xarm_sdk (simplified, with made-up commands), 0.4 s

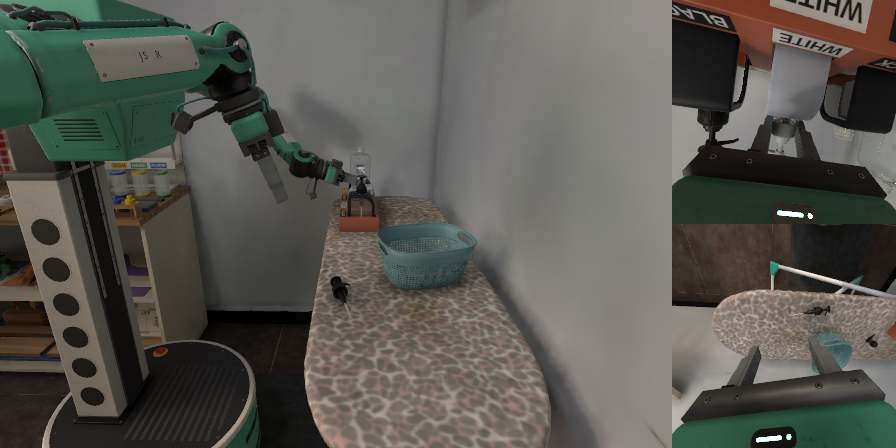R 461 -297 1004, 33 8 -94, -25 97 0, 71. L 613 387 839, 95 8 -31, -8 100 1, 31. Base. Camera 579 -910 1170, -4 94 -35, 100 4 -1
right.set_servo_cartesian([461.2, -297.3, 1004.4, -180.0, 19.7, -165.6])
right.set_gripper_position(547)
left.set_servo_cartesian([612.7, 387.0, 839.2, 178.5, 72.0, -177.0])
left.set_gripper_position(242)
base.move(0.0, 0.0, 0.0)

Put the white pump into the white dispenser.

right.set_servo_cartesian([461.3, -297.4, 1004.5, -180.1, 19.8, -165.7])
left.set_servo_cartesian([612.4, 386.8, 839.3, 178.2, 71.8, -177.3])
left.set_gripper_position(171)
base.move(0.0, 0.1, 0.0)
